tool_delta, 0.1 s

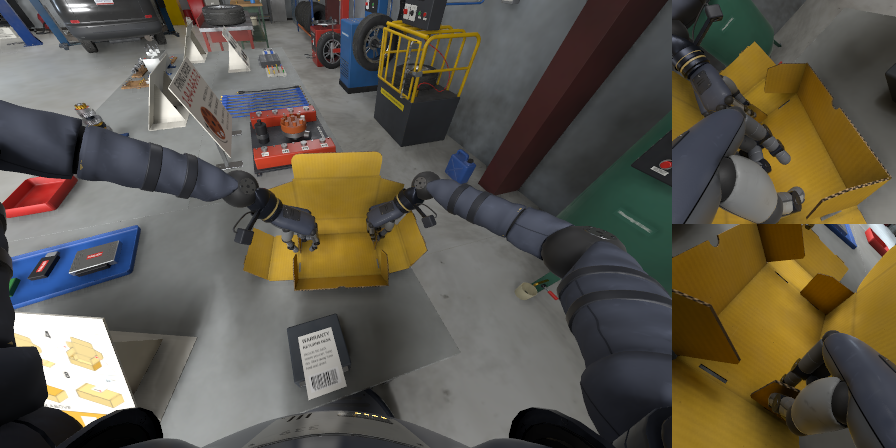R 129 566 437, -1 100 1, -100 -1 -8, 0, tips 18 43 123, 16 54 126, 6 45 62, -10 43 56, -22 42 51. L -83 482 338, 1 100 1, -100 1 -8, 15, tips 15 -25 124, 15 -67 125, 7 -44 74, -10 -40 66, -21 -39 60. Base. Head 0 49. Camera 1413, 0 75 66, 100 0 0

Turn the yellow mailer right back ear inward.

R500497518502501500500t503537476i510456470m500499501r500500500l500500500 L504519501500501500489t500499500i500502500m500500501r499500500l499500500 B500500500
